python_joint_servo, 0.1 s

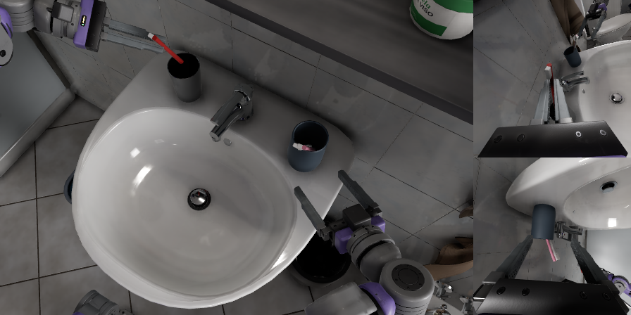R joints 32 31 121 69 84 -94, 549 -297 111, 53 73 -44, -80 59 1, 80. L joints 11 17 104 71 70 61, 582 80 238, 46 -80 -38, -85 -27 -45, 6. Torso joints 285. Camera 251 -310 798, 35 24 -91, 53 -85 -2
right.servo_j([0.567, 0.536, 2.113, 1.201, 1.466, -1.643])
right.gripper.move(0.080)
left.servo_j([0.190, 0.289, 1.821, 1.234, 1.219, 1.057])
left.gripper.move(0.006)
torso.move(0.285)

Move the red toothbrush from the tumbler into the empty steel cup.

right.servo_j([0.598, 0.485, 2.116, 1.202, 1.497, -1.653])
left.servo_j([0.188, 0.290, 1.819, 1.232, 1.217, 1.058])
left.gripper.move(0.004)
